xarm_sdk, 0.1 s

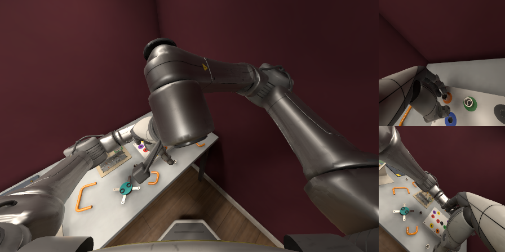R 336 105 1134, 7 1 -100, 62 78 5, 104, tips 9 -10 133, 25 112 135, 7 113 135, -11 113 131. L 726 130 864, -5 0 -100, -100 0 5, 29, tips 15 -28 134, 26 -73 135, 7 -73 136, -11 -44 70. Base. Camera 136 1 1458, 68 -1 -73, -1 -100 0
right.set_servo_cartesian([335.8, 105.1, 1134.3, 177.3, 2.8, 141.4])
right.set_gripper_position(850)
right.move_thumb(8.8, -10.0, 133.1)
right.move_index(24.9, 112.3, 134.9)
right.move_middle(6.5, 112.7, 135.3)
right.move_ring(-11.4, 113.1, 131.3)
left.set_servo_cartesian([726.2, 130.2, 864.4, 177.0, 0.2, -90.3])
left.set_gripper_position(237)
left.move_thumb(14.8, -27.9, 134.1)
left.move_index(25.7, -72.7, 135.2)
left.move_middle(6.7, -73.3, 135.7)
left.move_ring(-11.0, -43.7, 70.4)
base.move(0.0, 0.0, 0.0)

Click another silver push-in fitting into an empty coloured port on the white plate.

right.move_thumb(8.8, -9.9, 133.1)
right.move_index(24.9, 112.2, 134.9)
right.move_middle(6.5, 112.7, 135.4)
right.move_ring(-11.4, 113.0, 131.4)
left.set_servo_cartesian([720.9, 130.9, 860.4, 175.9, 0.2, -90.0])
left.set_gripper_position(236)
left.move_thumb(14.6, -28.3, 134.3)
left.move_index(25.7, -72.8, 135.2)
left.move_middle(6.7, -73.3, 135.6)
left.move_ring(-11.0, -43.3, 71.2)
base.move(-0.1, 0.0, 0.0)
